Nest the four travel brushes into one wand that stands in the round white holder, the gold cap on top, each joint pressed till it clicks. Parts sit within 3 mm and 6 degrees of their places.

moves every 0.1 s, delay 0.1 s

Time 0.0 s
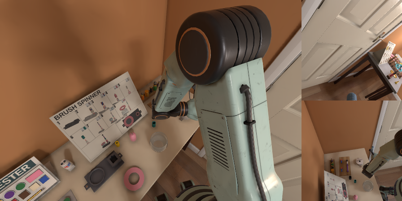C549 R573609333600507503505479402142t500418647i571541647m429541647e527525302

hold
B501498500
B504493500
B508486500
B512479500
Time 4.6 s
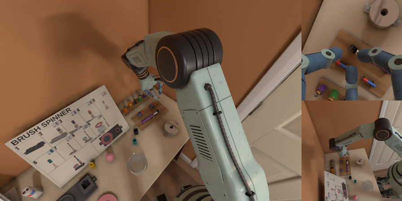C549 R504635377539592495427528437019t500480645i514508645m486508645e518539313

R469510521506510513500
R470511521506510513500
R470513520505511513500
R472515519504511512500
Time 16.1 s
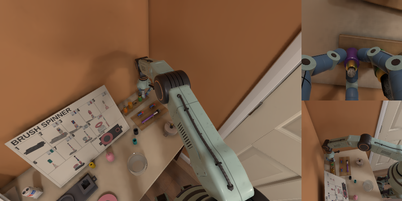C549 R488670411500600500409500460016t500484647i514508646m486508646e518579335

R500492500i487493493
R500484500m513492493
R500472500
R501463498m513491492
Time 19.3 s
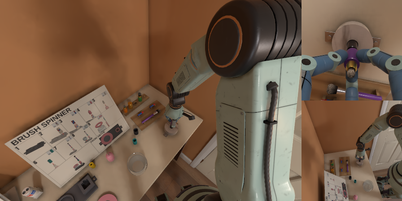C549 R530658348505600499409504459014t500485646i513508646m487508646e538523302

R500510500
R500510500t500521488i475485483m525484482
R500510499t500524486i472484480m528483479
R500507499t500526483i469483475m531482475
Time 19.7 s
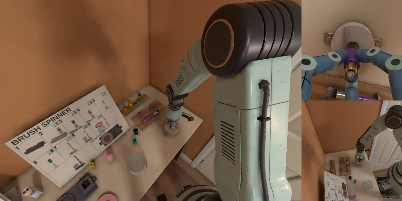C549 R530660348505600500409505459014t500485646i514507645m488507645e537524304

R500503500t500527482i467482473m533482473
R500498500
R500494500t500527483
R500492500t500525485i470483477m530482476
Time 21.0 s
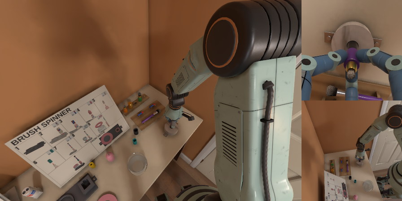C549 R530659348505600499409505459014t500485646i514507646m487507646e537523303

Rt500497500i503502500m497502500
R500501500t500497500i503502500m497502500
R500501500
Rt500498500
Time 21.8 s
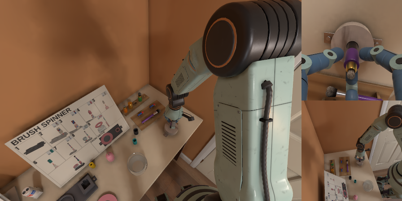C550 R530658348505600500409505459030t500476647i520511646m480511646e538522302

R497467502
R491458505m499501500
R476465512503501501500
R461480518506502502500
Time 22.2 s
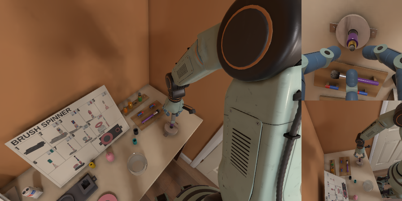C549 R525642350504600502409505460034t500475647i522512646m478513646e538517293

R454495522508504504500
R451504524510505506500
R451508524508506507500
R450510524504507506500
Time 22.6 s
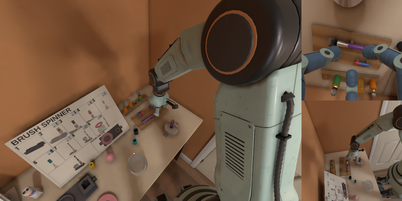C549 R504642360498599514406503467035t500475647i522512646m478513646e532520296

R450511524501507505500
R450511525499507504500
R451511525496507502500
R451512525493507500500
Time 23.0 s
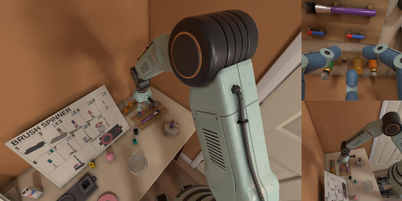C549 R482646371496599512403498477035t500475647i522512646m478513646e521531306

R452512525492505498500
R455511524492504497500
R466508517495502498500
R477506511
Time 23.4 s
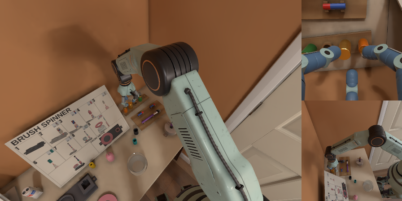C550 R464651380500600500401500484035t500475647i522512646m478513646e508549316

R488502506
hold
hold
R501500500500500500500
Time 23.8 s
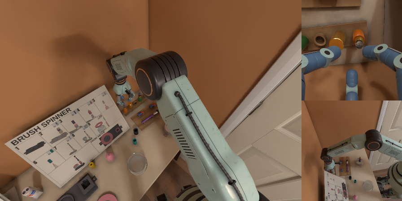C549 R460651381500600500401500483035t500475647i522512646m478513646e506552317

hold
hold
R498507498
R496515495
R494522493
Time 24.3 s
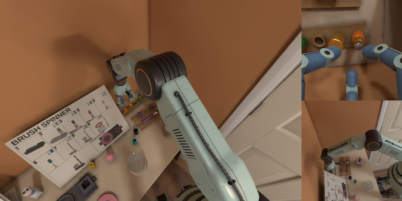C549 R460655380500600500401500483035t500475647i522512646m478513646e506554318

R494526494
R497527496
R499526498t500505500i496498500m504498500
R500521499
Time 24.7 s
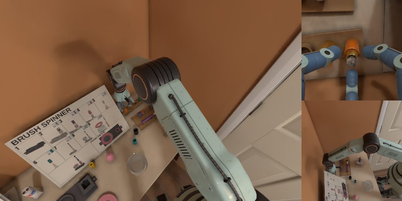C549 R458666378500600500401500483034t500475647i522512646m479513646e503559319

R500515500t500505500m504498500
R500507500t500505500i496498500m504497500
Rt500505500i496498500
Rt500505500m504497500
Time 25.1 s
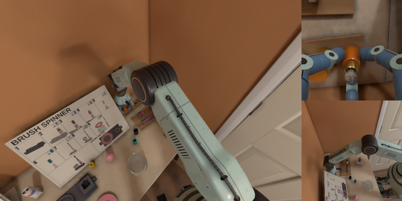C549 R458670378500600500401500483022t500482647i517510646m483510647e502561320

Rt500499500i496498500m499500500
Rt500503499i497499499m503498499
Rt500509496i490495495m511494495
R500499500t500513494i488493493m515491492
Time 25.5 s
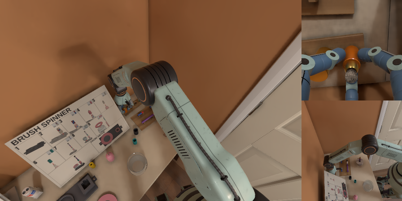C549 R458670378500600500401500483020t500483647i515509646m483510647e502561320

R500492500
R501484501
R503473503
R508463505
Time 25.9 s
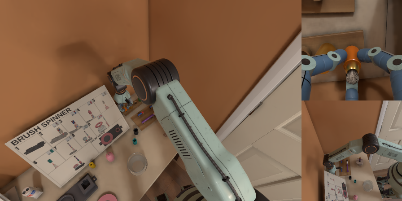C549 R459663379500600500401500483018t500484646i515508646m484509646e504557319

R516459500501500501500
R524461493503500502500
R534472485505500503500i487493493m515491492
R543484479507500504500t500512495i486492492m517490491
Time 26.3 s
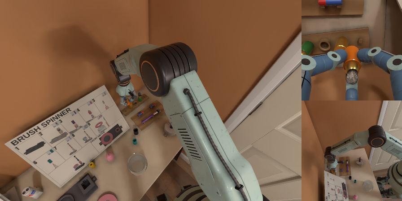C549 R469647376497600505401498483018t500484646i515508646m484509646e513541312

R547492477508500504500t500510495i487493493m515491492
R547494476507500503500t500512494i486492492m517490491
R546495477504500501500t500511495i488493493m515492492
R546494477t500510496i488493494m514492493
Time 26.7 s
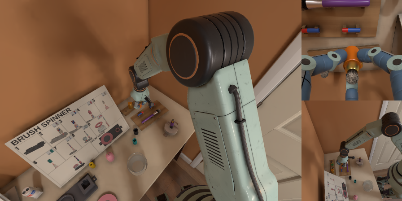C549 R489644367492598516402494483018t500484646i515508646m484510646e526525301

R545495477499500498500t500510495i487493493m515491492
R546495477497500497500t500512494i485492492m516490491
R547496478494500496500t500514493i484491490m518489489
R546497479491500495500i483490490m519489489
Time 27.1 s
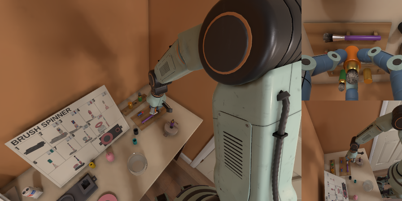C549 R510642357494599512401497483018t500484646i515508646m484509646e535518294

R544498480491500495500
R542498482492500496500i483491490
R533498486494501497500
R522499490
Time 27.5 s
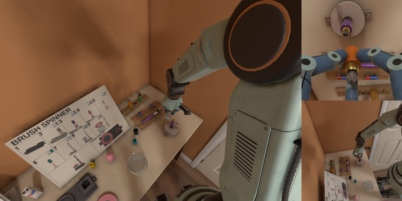C549 R527642349499600502401499484018t500484646i514508646m484509646e541515291

R511500495498500499500t500512494i486493492m516490490
Rt500509495i489494494m514492492
hold
Ri488494494m514492493
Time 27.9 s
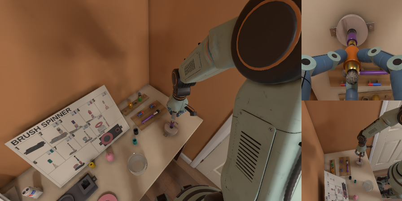C549 R530641347500600500401500484018t500484646i515508646m484509646e542515290

R500501500t500512495i485493492m516490491
R500507500t500518491i478488486m524486485
R500513500501500500500t500520490i476487485m525485483
R500516500502500501500m526485483
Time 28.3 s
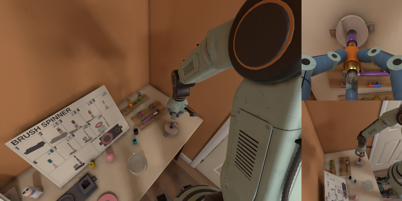C549 R530645348500600500401500484017t500485646i514508645m484509646e541516292

R500515499
R500513499
R500512499
R500511500
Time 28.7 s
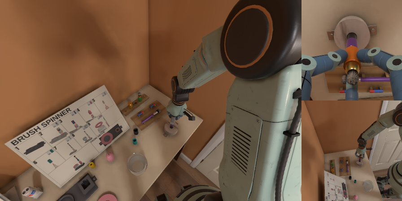C549 R530650347499600502401499484017t500485646i514508645m484509646e540518296

R501511500t500520489i475487483m527484481
R501511499t500523487i472485480m530482478
R500509499t500526484i470483477m532481476
R499504500t500527483i469482476m533481474
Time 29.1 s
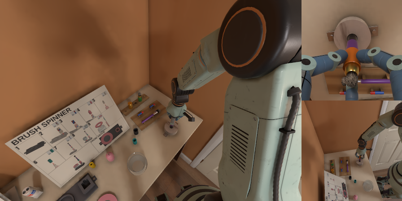C549 R530651348499600502401499484016t500485646i513508644m485509645e540519297

R500499500
R500495500
R500492500
Rt500522487i474486481m528483480
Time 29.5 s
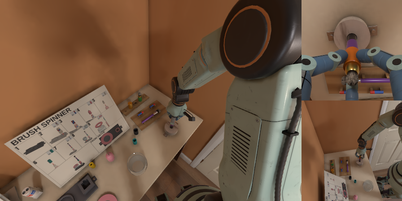C549 R530649347499600502401499484016t500485646i514507645m485509646e541517295

R500498500t500519489i477488485m524485484
hold
hold
hold
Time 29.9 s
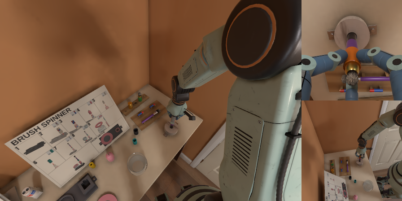C549 R530649347499600502401499484017t500485646i514508645m484509646e541517294

R500504500
R500507500t500515492i482490489m520489488
R500505500t500505498i494496497m507496497
Rt500499500i501500500m499500500
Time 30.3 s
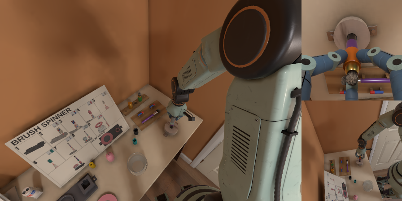C550 R530651347499600501401499484017t500485646i514508645m484509646e541518296

Rt500497500i502501500m497501500
Rt500497500i503502500m497502500
hold
hold
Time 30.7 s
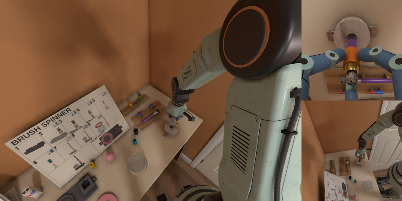C549 R530650347499600502401499484024t500481646i517509645m481511646e541518296

Rt500497500
R500499500t500493500i505503501m496502500
R500491500t500493500
R500481501i505503501
R497468503
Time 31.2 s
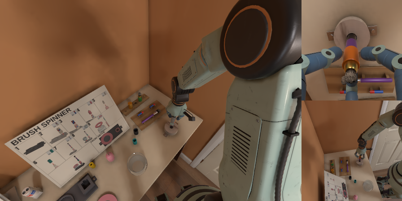C550 R530648347499600502401499484035t500474646i521512646m478513646e541516293

R493459508501500500500t500499500
R482467520503499500500
R472482532504498501500
R466498539505498502500
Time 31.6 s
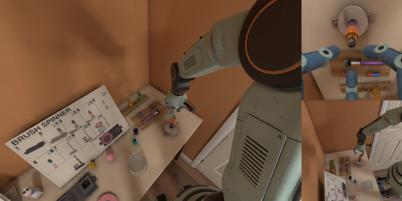C549 R525633354499600505401500483038t500473646i523513646m477513646e540514289

R464509540506497503500
R464515539505497502500
R465517539503497501500
R465518540502496501500
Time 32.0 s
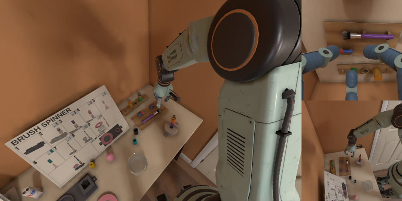C549 R509637371496599511402499479038t500473646i523513646m477513646e533523301

R466518539500496500500
R466518539497497499500
R466519539495497498500
R466520539494497498500
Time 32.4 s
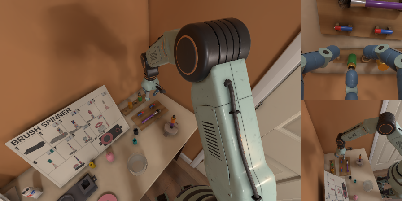C549 R494644388497600507404499474038t500473646i523513646m477513646e523540317

R469518536495498498500
R476514527497499499500
R484510518499500500500
R492505509
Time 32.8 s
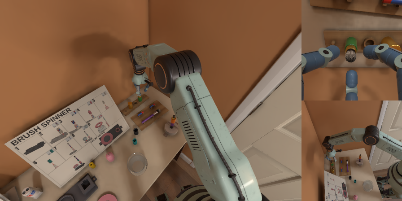C550 R482651401500600500404500471038t500473646i523513646m477513646e516561327

R498501503
hold
hold
R500507501
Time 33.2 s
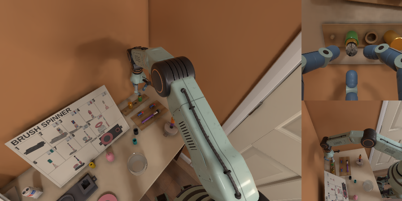C549 R481651402500600500404500471038t500473646i523513646m477513646e516562328

R499514501
R499522501
R500527500
R500528500
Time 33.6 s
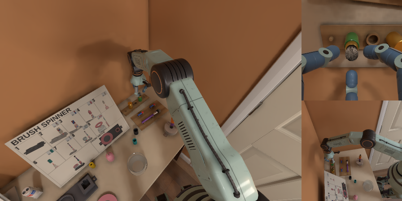C549 R480659403500600500404500471038t500473646i523513646m477513646e515567329

R500523500t500505500i496498500m504498500
R500518500
R500513500i496498500
R500506500t500505500i496498500m504498500
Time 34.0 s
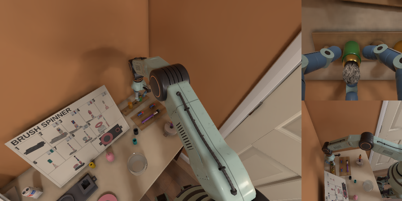C549 R480668403500600500404500471031t500477646i520512646m480512646e514571331

Ri496498500m504498500
Rt500504500i496498500m504498500
Rt500499500i496498500m499500500
Rt500505498i494496497m506496497
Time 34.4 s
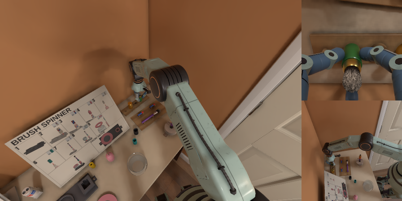C549 R480669403500600500404500471025t500480647i518510647m482511647e514571331

Rt500511495i487493493m514492493
R500499500t500512495
R500493500
R500484500
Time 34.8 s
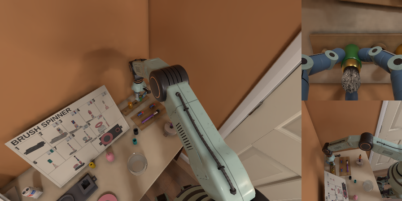C549 R480668403500600500404500471022t500481646i516509646m483510646e515571331

R500472500
R501462499
R507457492
R514459484501500500500
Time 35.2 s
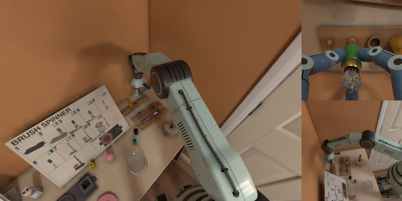C549 R481655402499600500404500471022t500482646i516509646m483510646e517560327

R523467475503500501500i488493493m513492493
R529477467505500502500t500512495i486492492m515491492
R532482462506500502500t500513494i485491491m516490491
R532485462505500502500t500514493i483491490m518489490
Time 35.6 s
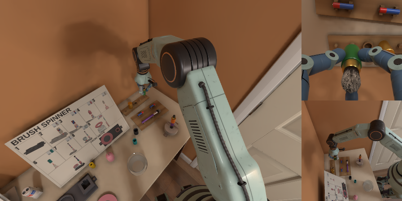C549 R492642390497600507404499471021t500482646i516509646m483510646e525536314

R533486463503500501500
R533486462
R533487463
R533488463498500498500
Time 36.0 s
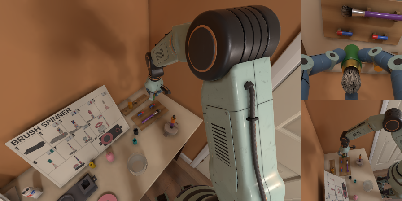C549 R506636374495599512404499472021t500482646i515509646m483510646e534521299

R533490463495500497500
R533491463493500497500
R532493465492500497500
R530495467493500498500
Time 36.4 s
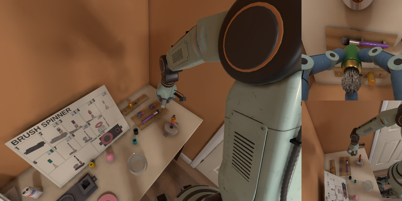C549 R521632358498600506404500472021t500482646i515509646m483510646e540514288

R523498474495500499500
R516499483497500499500
R508500492
hold
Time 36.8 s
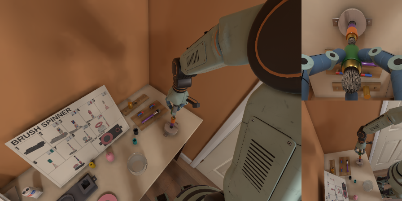C549 R530631348499600501404500472021t500482646i515509646m483510646e543512283

hold
hold
R500507500t500517491i481488488m522487486
R501514499t500525485i471483478m532482476
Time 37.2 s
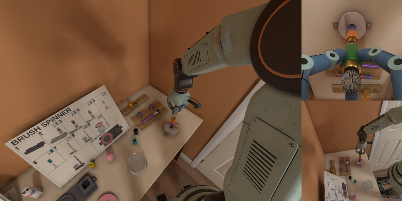C549 R530631348500600500404500472021t500482646i515509646m483510646e543512284

R501517499t500527484i469482476m533481474
R500517500
R500515500
R500513500
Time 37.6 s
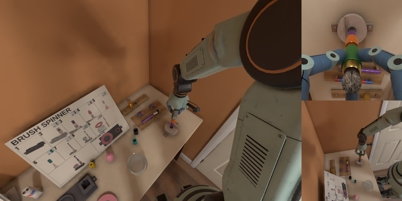C549 R530638347500600500404500472020t500483645i515508645m484510645e542514288

R500512500
R499511499
R500511499
R500509499i468482476
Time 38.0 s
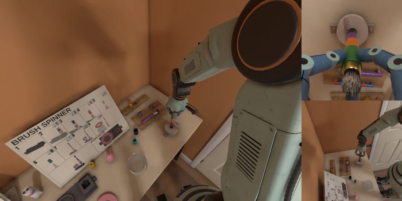C549 R530641348500600501404500472019t500483645i515508645m484510645e541515290

R500504500
R500499500
R500496500
R500493500
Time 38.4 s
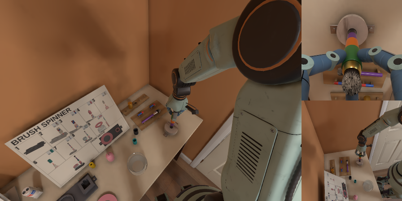C549 R530640347500600500404500472019t500483645i515508645m484510645e542514289

R500493500
hold
hold
hold
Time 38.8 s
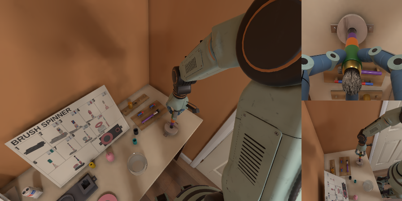C549 R530639347500600500404500472019t500483645i515508645m484510645e542514288

R500504500
R500508500t500520489i475486483m526485483
R500506500t500507497i490495496m510494496
Rt500499500i501500500m499500500
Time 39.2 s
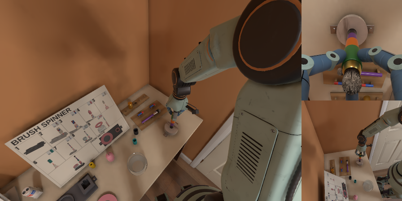C549 R530641347500600500404500472020t500483645i516508645m484510646e542515289

Rt500497500i502501500m498501500
Ri502501500m498501500
hold
R500500500t500495500i505503500m495503500
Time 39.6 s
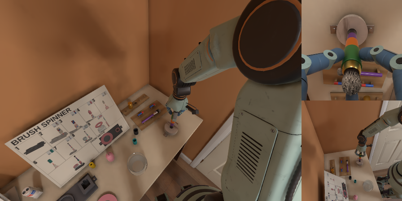C549 R530641347500600500404500472026t500480645i518510646m481511646e542515289

R500491500t500494500i505504500m495503500
R500480500t500494501i505504501
R499466501t500496501m498501501
R497456502i502501501m499500501
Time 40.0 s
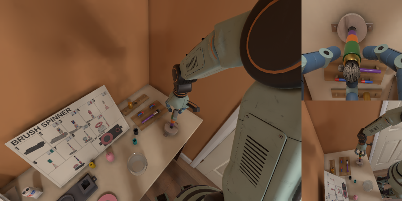C549 R530632347500600500404500472038t500473646i523513646m476514646e543512284

R486457509501500500500
R474467516502500500500t500499500
R463486523504499501500
R457506526506499503500
